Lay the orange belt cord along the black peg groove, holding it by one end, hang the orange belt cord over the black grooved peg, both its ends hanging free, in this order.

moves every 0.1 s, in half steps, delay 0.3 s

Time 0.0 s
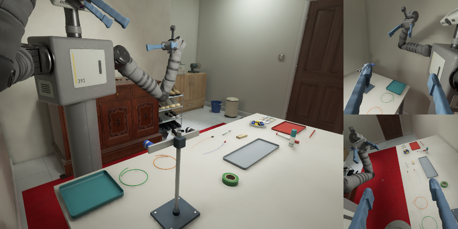C518 R454481437565554554560507420124e405512351 L484496515459507409410510542124e486571573

hold
R502500500
R510502498502498500500
R522506498502496498500
R540510493504494498500e516536510
R560518491506492496500e522554516
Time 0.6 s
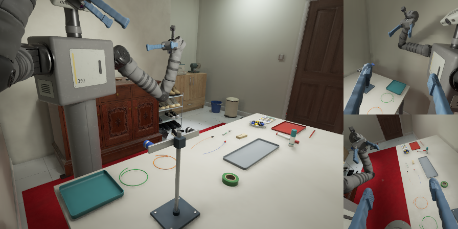C518 R454481437565554554560507420124e405512351 L484496515459507409410510542124e486571573

R580528489508490494500e528572522
R600542485508490492500e528590528
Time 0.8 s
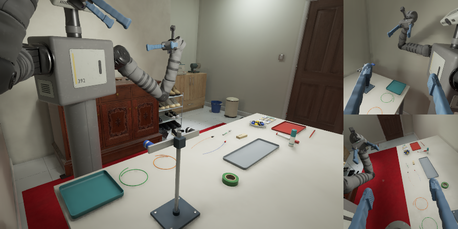C518 R457481436565553555561507421124e406515352 L484496515459507409410510542124e486571573

R616560480510490492500e527606534
R630582476510490490500e523620544
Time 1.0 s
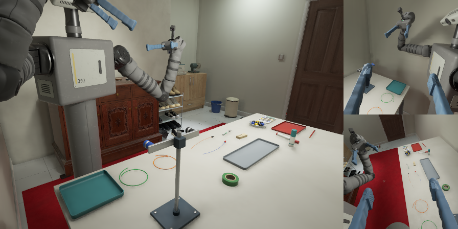C518 R462483435564551558564508423124e408520353 L484496515459507409410510541124e486571573

R638608474510492490500e517632554
R642636472508496490500e509642564
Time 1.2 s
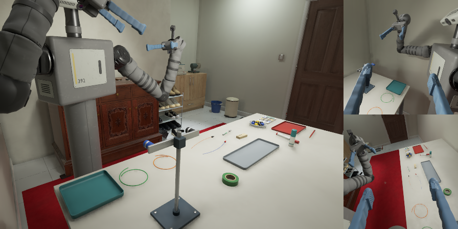C518 R471487434563548561566508426124e411527356 L484496515459507409410510542124e486571573

R642666476506498492500e499648574
R634696482502500492500e489650584
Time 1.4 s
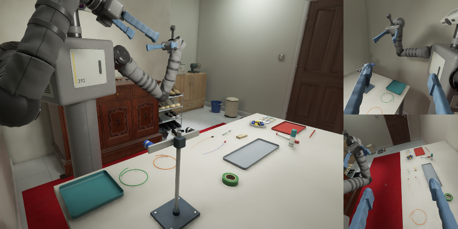C518 R482494432562545565569509428124e412538360 L484496515459507409410510541124e486571573

R622722490e477650592
R604744500496504496500e465644601
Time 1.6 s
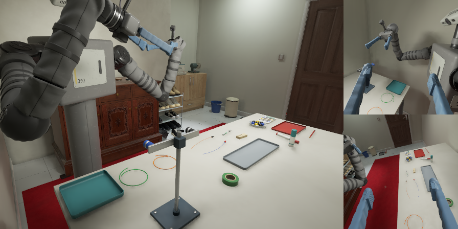C518 R494506430562542567570509429124e413549365 L484496515459507409410510541124e486571573

R582758511492504498500e456636605
R558764525490502500500e448624609
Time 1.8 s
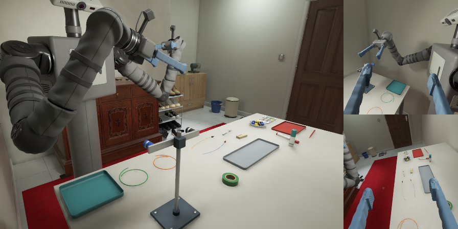C518 R504523429562540567571508430124e412561372 L484496515459507409410510541124e486571573

R535762535488500502500e444610609
R513750546486500504500e440596605
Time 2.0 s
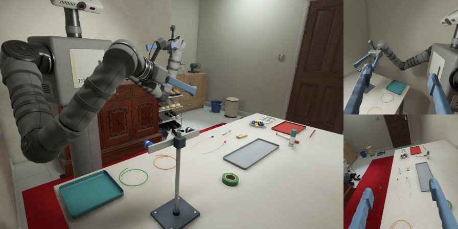C518 R512543429563540566571507429124e409572380 L484496515459507409410510541124e486571573

R495732552486498504500e441580599
R481706554486496504500e443564589
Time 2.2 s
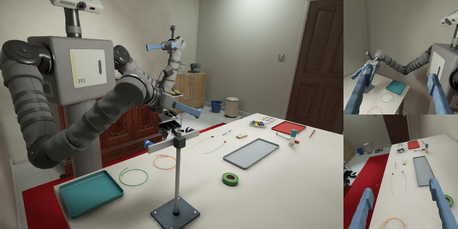C518 R516564432563542566571505429124e404582389 L484496515459507409410510541124e486571573

R475676552488496504500e451550577
R473640546490496504500e459538563
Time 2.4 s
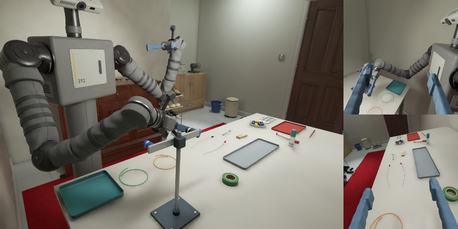C518 R516583435562545564571503430124e400589397 L484496515459507409410510541124e486571573

R477604538492496504500e469526546
R482566524e480516530
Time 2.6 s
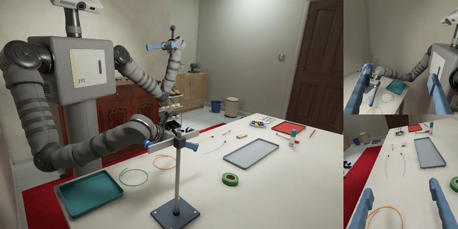C518 R514598440560548564572501431124e395593404 L484496515459507409410510541124e486571573

R490536514
hold
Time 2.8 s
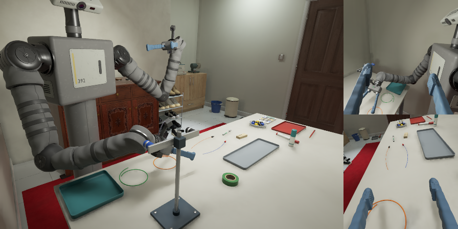C518 R512608443559550563573500432124e392596408 L484496515459507409410510542124e486571573

hold
hold
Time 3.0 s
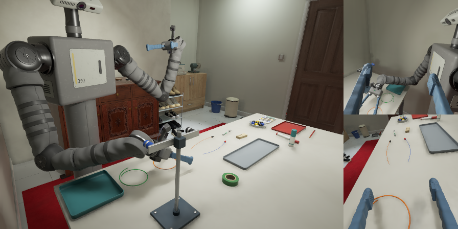C518 R511612445559551563573500432124e391597410 L484496515459507409410510542124e486571573

hold
R500500500498500500460
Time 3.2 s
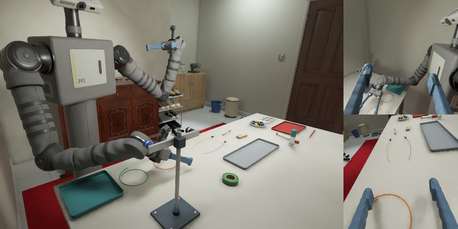C518 R511612445558551563573500432124e391597410 L484496515459507409410510542124e486571573

R498504500498500500460
R498508498500500500460
R498512498500500500460
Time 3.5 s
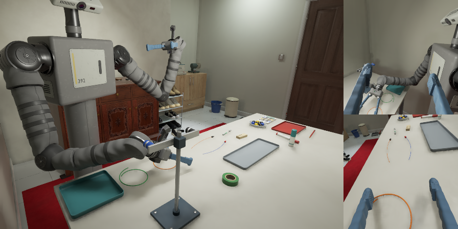C518 R511613445558551563573500432124e391597410 L484496515459507409410510542124e486571573

R498514498500500500460
R498516498500500500460
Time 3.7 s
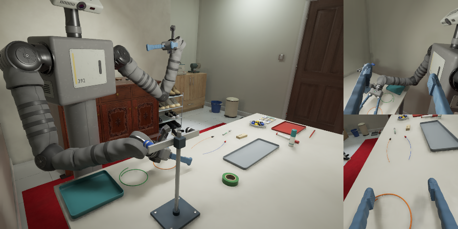C518 R511613445558552563573500432095e391597410 L484496515459507409410510542124e486571573

R498516498500500502460
R498516498500502502461
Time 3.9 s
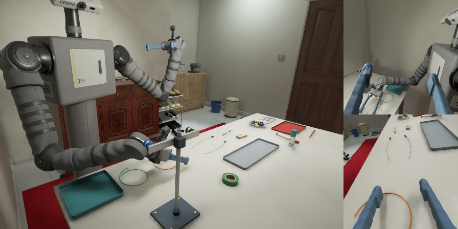C518 R510614445558551563573500432081e391597410 L484496515459507409410510542124e486571573

R498514498
R498516500
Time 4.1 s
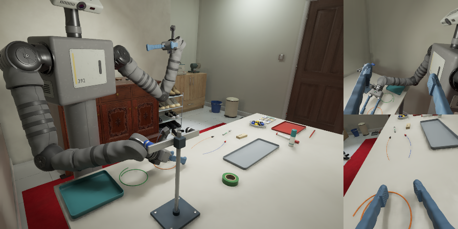C518 R510615445558552563573500432041e390597410 L484496515459507409410510542124e486571573

R500514500
R500516500
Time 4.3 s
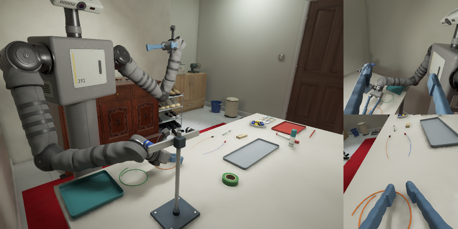C518 R510617444558552563573500432019e390597411 L484496515459507409410510542124e486571573

R500500500
hold
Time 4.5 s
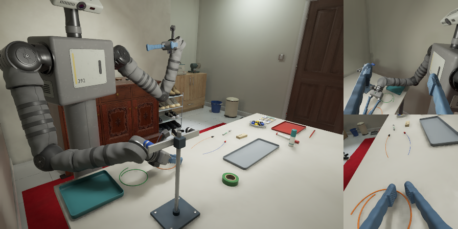C518 R510617444558552562573500431019e390597411 L484496515459507409410510542124e486571573

hold
hold
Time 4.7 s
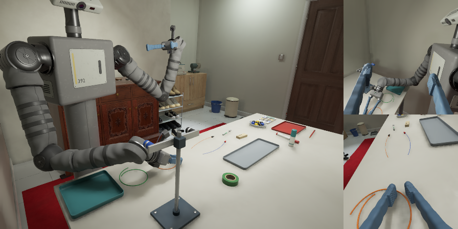C518 R510618444559552562573500431019e390597411 L484496515459507409410510542124e486571573

hold
hold
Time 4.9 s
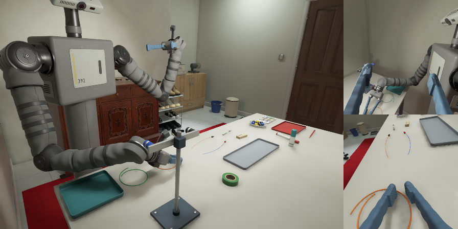C518 R510617444558552562573500431019e390597411 L484496515459507409410510541124e486571573

R502500502500498498488
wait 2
R500500504
R486500518
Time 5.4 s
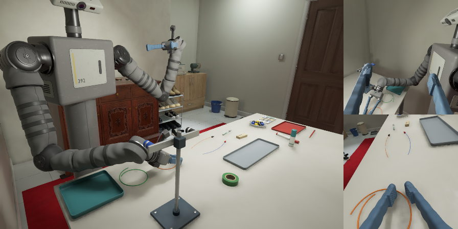C518 R510617444558552563573500432019e390597410 L484496515459507409410510542124e486571573

R473500534500496500500
R455500553500492500500
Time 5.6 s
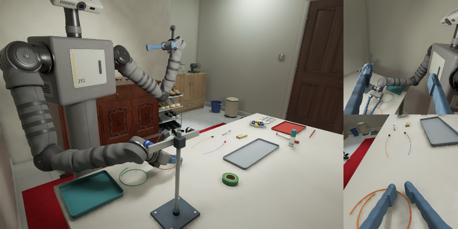C518 R510618444558552563573500432015e390597411 L484496515459507409410510542124e486571573

R445502565500486500500e466512515
R437502573500478500500e470510508
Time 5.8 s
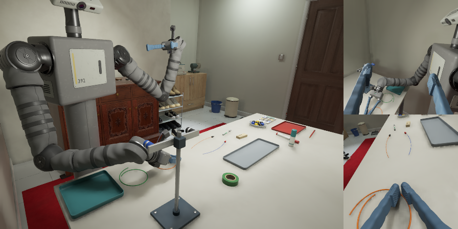C518 R509617446558552563574500432004e388598411 L484496515459507409410510542124e486571573

R437502575500472500500e478506502
R445500565500472500500
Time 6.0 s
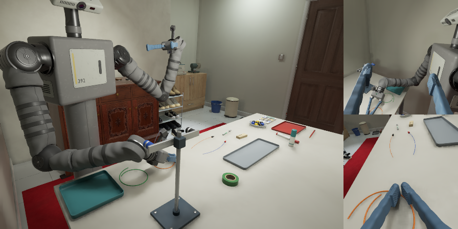C518 R506617450557552564575500434004e386599412 L484496515459507409410510542124e486571573

R457502551500476500500
R472502530
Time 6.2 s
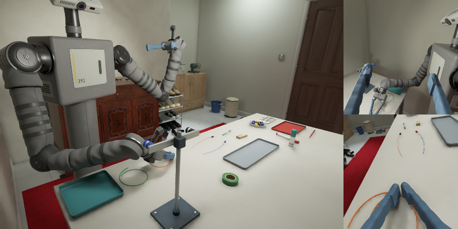C518 R501618456553552567579499438004e383599413 L484496515459507409410510542124e486571573

hold
hold
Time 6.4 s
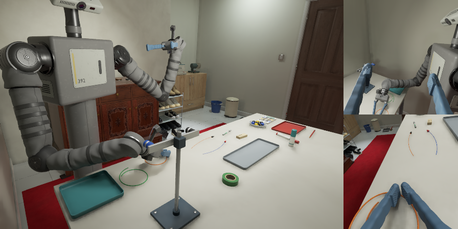C518 R496618461548552571583499444004e383599412 L484496515459507409410510542124e486571573

hold
hold
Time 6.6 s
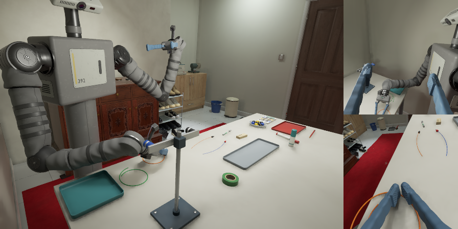C518 R494618463545552573585499448004e383599412 L484496515459507409410510542124e486571573

R492484504502500500523
R482470506502504502500
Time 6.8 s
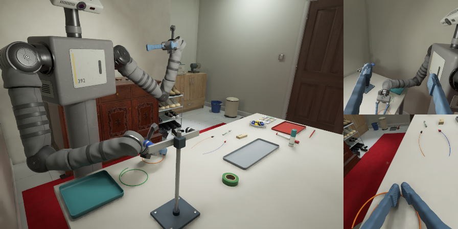C518 R494618464545552573586499449004e383599411 L484496515459507409410510542124e486571573

R460468513504514502500
R440480519508524502500e409522545
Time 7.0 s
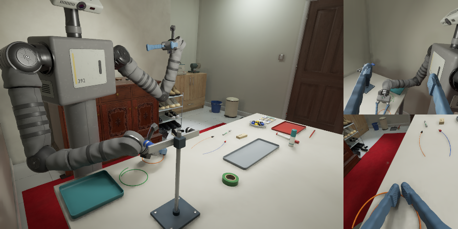C518 R493617464544552573586499449004e382599411 L484496515459507409410510542124e486571573

R422494523512532500500e373526574
R414504525514538500500
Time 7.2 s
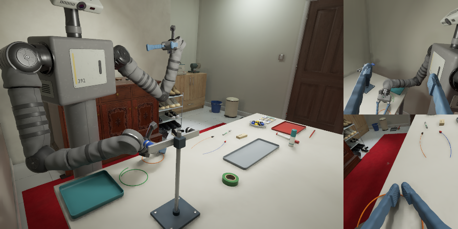C518 R491614465546551573585500447024e380600412 L484496515459507409410510542124e486571573

R412508525514540502500
R414510525514540502500
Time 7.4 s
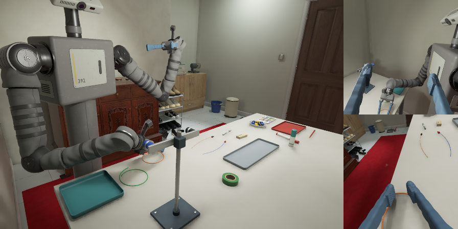C518 R485614467551550570580502440027e371602417 L484496515459507409410510542124e486571573

R426508521512534502500
R442506517508528500500
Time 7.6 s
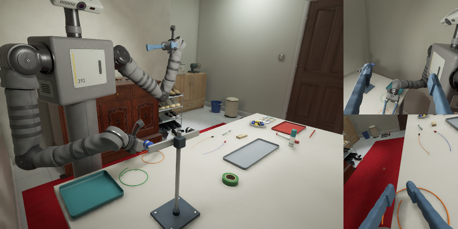C518 R478614469559547566573505432027e359603424 L484496515459507409410510542124e486572573

R464504509504518500500
R480504504
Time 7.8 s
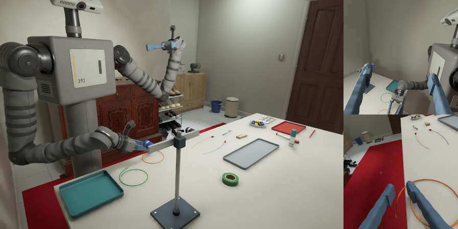C518 R472615471565545561565508425027e347602432 L484496515459507409410510541124e486572573

hold
hold
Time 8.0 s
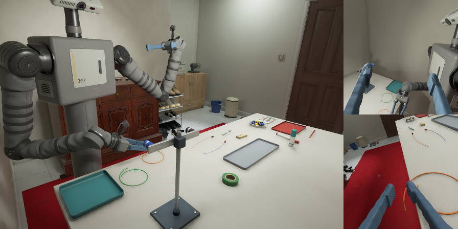C518 R468615472569544557560509421027e340601437 L484496515459507409410510541124e486572573

hold
hold
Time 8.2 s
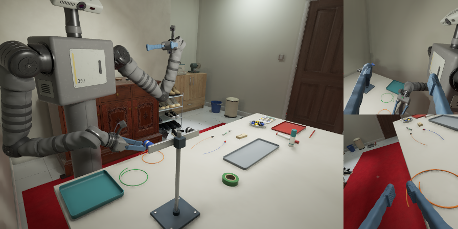C518 R467616472570544557559509420027e339600439 L484496515459507409410510541124e486571573

R502512500502510496500e483492536
R502522498502518492500
R500530500502518492500
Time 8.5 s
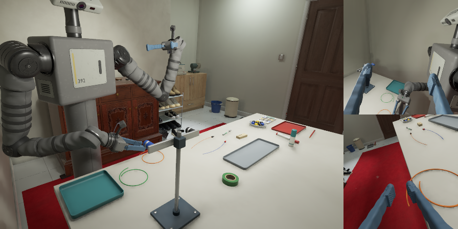C518 R467616472570544556559509420027e339600439 L484496515459507409410510542124e486571573

R498532498
R498532498500506498500
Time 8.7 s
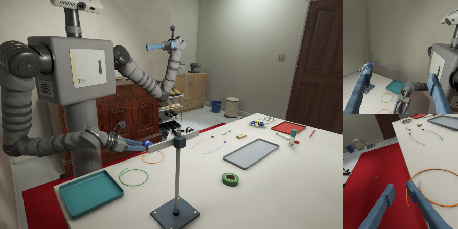C518 R467617472573542554556509418027e337599442 L484496515459507409410510542124e486571573

R498530500
hold
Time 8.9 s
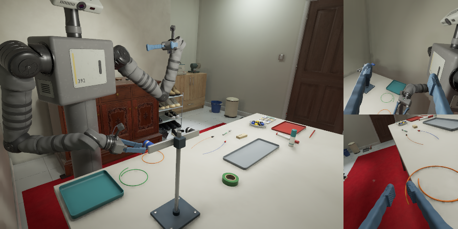C518 R467619472576541551553508416027e335598446 L484496515459507409410510541124e486571573

R498512502
hold
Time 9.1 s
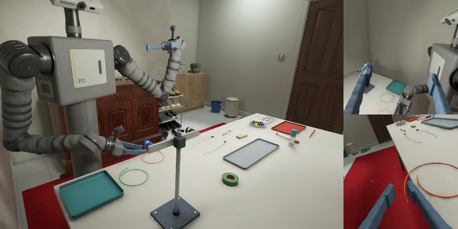C518 R467622471576540550552508415027e334598446 L484496515459507409410510541124e486571573

hold
hold
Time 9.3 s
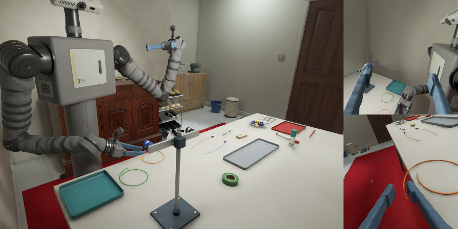C518 R467623472576540550552508415027e334598446 L484496515459507409410510542124e486571573

R500500500500500500474
hold
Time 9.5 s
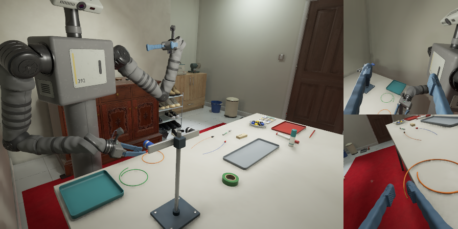C518 R467623472576540550552508415027e334598446 L484496515459507409410510542124e486571573

hold
hold
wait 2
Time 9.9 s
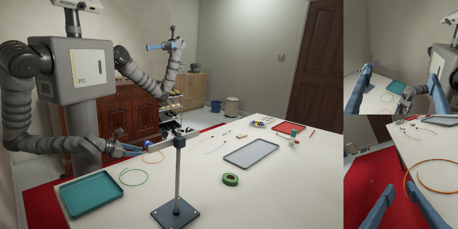C518 R467623472576540550552508415018e334598446 L484496515459507409410510542124e486571573

hold
hold
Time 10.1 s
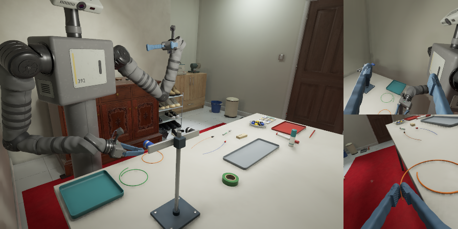C518 R467623472576540550552508415000e334598446 L484496515459507409410510542124e486571573

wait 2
R500496500
R502472498500496500500
R504444496500490500500
R510412488500486500500e537518455
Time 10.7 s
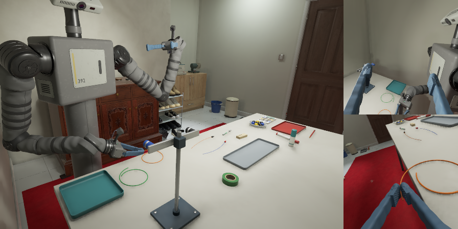C518 R467623472576540550552508415000e334598446 L484496515459507409410510542124e486571573

R518390480500482500500e559522437
R528376468500482500500e583526421
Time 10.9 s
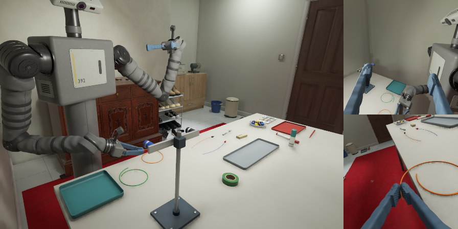C518 R467620471576540552553508416000e334598445 L484496515459507409410510542124e486571573

R535370457500482500500e605524404
R539370453500482500500e618518396
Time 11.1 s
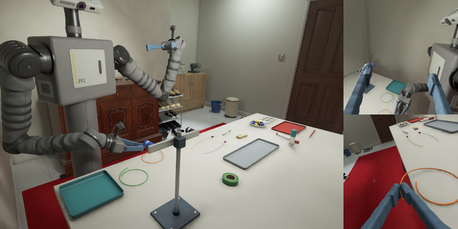C518 R468612470573540555557508418000e338600441 L484496515459507409410510542124e486571573

R539374451500484500500e624508396
R533392460500486500500e611498412
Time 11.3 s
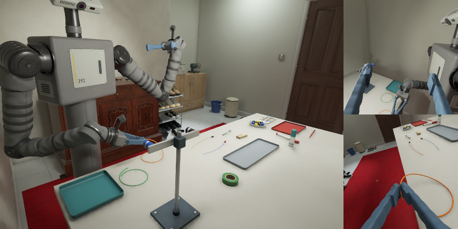C518 R471602467570540558561508421000e346602434 L484496515459507409410510542124e486571573

R526416468500488500500
R516448482
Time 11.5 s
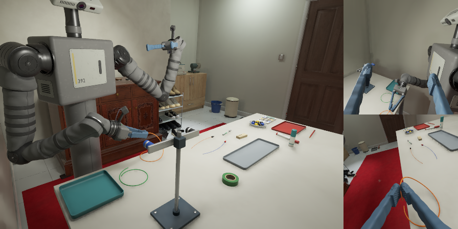C518 R474591463568541561565508424000e356603425 L484496515459507409410510542124e486571573

hold
R504490498
